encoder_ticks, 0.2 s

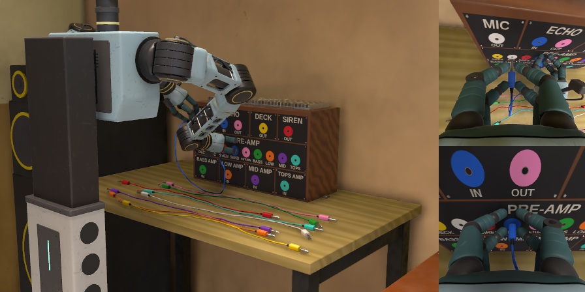R joints 78 1 -126 82 0 -80 -144, 589 19 157, 97 0 -24, 0 -100 0, 13, tips 18 -15 130, 19 14 130, -19 16 131, -19 -16 131. L joints 113 50 -124 128 45 -58 -172, 512 142 260, 67 -11 -73, -2 -99 13, 6, tips 19 11 131, 19 -11 131, -19 -12 131, -19 12 131. Torso joints 782. Base. Camera -915 -1268 511, 73 66 -18, 67 -75 0
2938,2065,611,2984,2053,1140,412,13,18,-15,130,19,14,130,-19,16,131,-19,-16,131,3334,2613,640,3508,2565,1392,88,6,19,11,131,19,-11,131,-19,-12,131,-19,12,131,782,0,0,2048

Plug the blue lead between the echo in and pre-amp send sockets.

2943,2071,615,3001,2061,1136,406,30,18,-23,131,19,23,131,-19,17,130,-19,-19,131,3336,2615,641,3513,2563,1390,90,6,19,11,131,19,-11,131,-19,9,121,-19,-7,122,782,0,0,2048
